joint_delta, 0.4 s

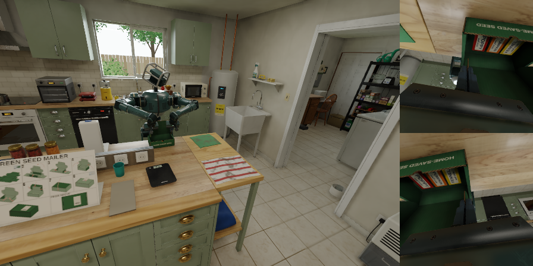R joints 102 22 -110 77 -51 100 45, 423 -118 139, -55 -3 -84, 10 -99 -3, 2. L joints 96 18 -101 75 -55 102 53, 417 67 141, -54 0 -84, -6 -100 4, 2. Torso joints 455. Base. Camera 1798 -252 770, -83 37 -42, 37 92 6

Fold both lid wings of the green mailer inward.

R428425491318544604427498 L438426489320540596420498 B500500500
